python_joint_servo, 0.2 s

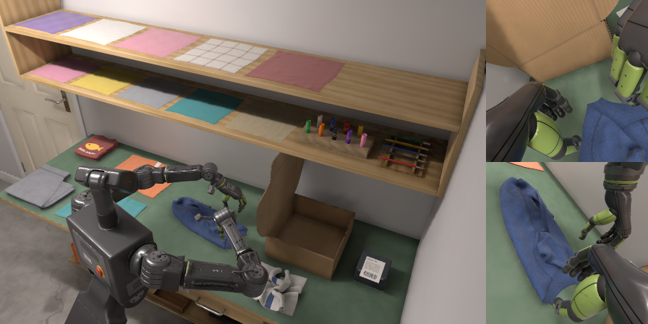R joints 73 48 -76 118 61 -62 32, 464 -96 105, 3 3 -100, 77 64 4, 43, tips 15 19 124, 21 76 125, 4 78 125, -13 77 121, -27 79 109. L joints 78 14 -74 68 75 -60 0, 598 -31 107, -1 -1 -100, -62 78 0, 38, tips 16 -20 124, 21 -73 126, 4 -74 125, -13 -74 122, -28 -76 110. Torso joints 390. Base. Camera -423 -1023 1384, 60 55 -58, 68 -74 0
right.servo_j([1.276, 0.843, -1.328, 2.062, 1.064, -1.074, 0.564])
right.gripper.move(0.043)
right.move_thumb(0.015, 0.019, 0.124)
right.move_index(0.021, 0.076, 0.125)
right.move_middle(0.004, 0.078, 0.125)
right.move_ring(-0.013, 0.077, 0.121)
right.move_little(-0.027, 0.079, 0.109)
left.servo_j([1.361, 0.249, -1.284, 1.192, 1.306, -1.056, -0.002])
left.gripper.move(0.038)
left.move_thumb(0.016, -0.020, 0.124)
left.move_index(0.021, -0.073, 0.126)
left.move_middle(0.004, -0.074, 0.125)
left.move_ring(-0.013, -0.074, 0.122)
left.move_little(-0.028, -0.076, 0.110)
torso.move(0.390)
base.move(0.000, 0.000, 0.000)

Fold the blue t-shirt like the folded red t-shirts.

right.servo_j([1.260, 0.818, -1.340, 2.013, 1.087, -1.015, 0.460])
right.gripper.move(0.039)
right.move_thumb(0.015, 0.022, 0.124)
right.move_index(0.021, 0.073, 0.125)
right.move_middle(0.004, 0.076, 0.125)
right.move_ring(-0.013, 0.075, 0.121)
right.move_little(-0.027, 0.077, 0.109)
left.servo_j([1.353, 0.191, -1.295, 1.153, 1.268, -1.035, 0.041])
left.move_thumb(0.016, -0.021, 0.124)
left.move_index(0.021, -0.072, 0.126)
